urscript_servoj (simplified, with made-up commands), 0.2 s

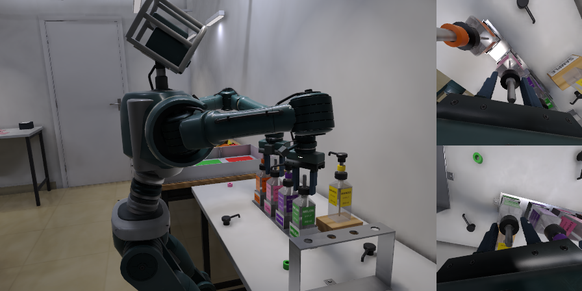R joints 103 41 -108 109 -84 78 -141, 432 -158 171, 0 0 -100, -45 89 0, 48. L joints 97 24 -102 102 -86 80 111, 430 52 166, 2 0 -100, 56 -83 1, 48. Torso joints 396. Base. Camera -68 -1010 524, 25 94 -21, 96 -26 -4
right: servoj([1.7917, 0.7145, -1.8829, 1.8974, -1.4654, 1.3602, -2.4593])
right: rq_move(145)
left: servoj([1.6994, 0.4118, -1.7780, 1.7733, -1.5014, 1.3934, 1.9417])
left: rq_move(143)
set_torso([0.396])
set_base([0.000, 0.000, 0.0000])

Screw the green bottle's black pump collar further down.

right: rq_move(238)
left: servoj([1.6990, 0.4085, -1.7775, 1.7706, -1.5012, 1.3937, 1.9423])
left: rq_move(236)
